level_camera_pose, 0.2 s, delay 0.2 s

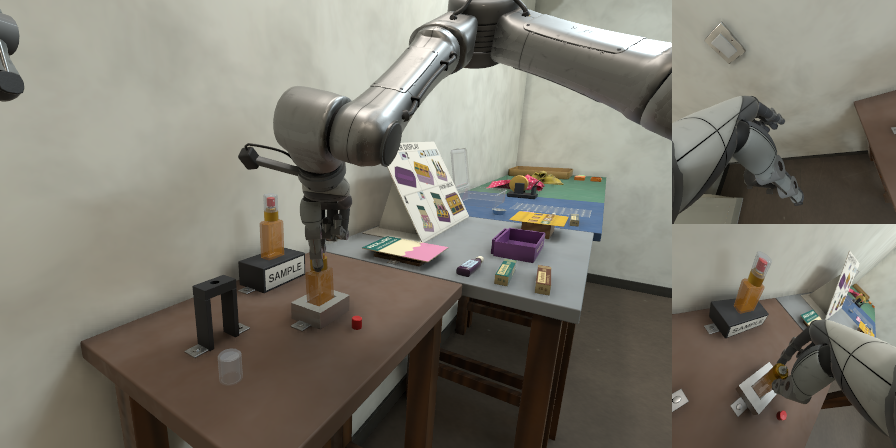R -23 194 564, -2 100 -1, 21 1 98, 10, tips 16 32 134, 22 69 135, 7 48 68, -11 46 61. L -210 -26 196, 0 100 0, 98 0 -20, 104, tips 9 10 133, 25 -112 135, 6 -113 135, -11 -113 131. Camera 292, 0 24 97, 100 -1 0
R494548391498600499521501598010t500500500i500500500m500500500r500500500 L448493299500600500598500480104t500500500i500500500m500500500r500500500

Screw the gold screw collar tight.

R494548390500600500547500588000t504527490i499475489
